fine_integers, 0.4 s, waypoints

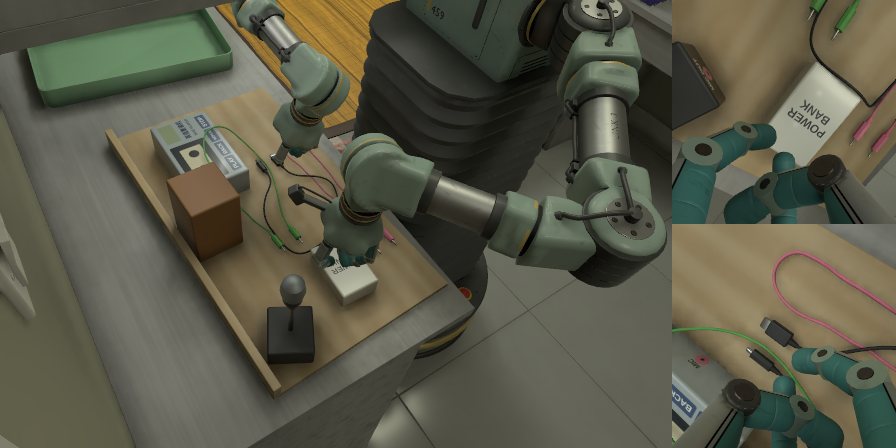R 411 -63 852, 3 -39 -92, -7 92 -39, 23, tips 0 28 102, 13 8 147, -13 8 147. L 480 232 905, 0 -18 -98, -39 -91 17, 24, tips 0 -29 103, 13 -8 147, -13 -8 147. Base. Camera 786 586 1578, -39 -48 -79, -84 53 10
41085,-6267,85247,-1102,30637,-6264,2325,0,2814,10221,1314,786,14653,-1324,790,14688,47981,23154,90463,29016,-5833,553,2359,0,-2862,10277,1317,-771,14683,-1341,-780,14696,0,0,0

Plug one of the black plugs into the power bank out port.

41129,-6279,84126,-1223,30604,-6235,2314,0,2820,10214,1372,823,14634,-1318,776,14691,44495,28370,84611,28935,-242,17,2315,0,-2882,10268,1300,-774,14686,-1383,-777,14716,-16,37,1
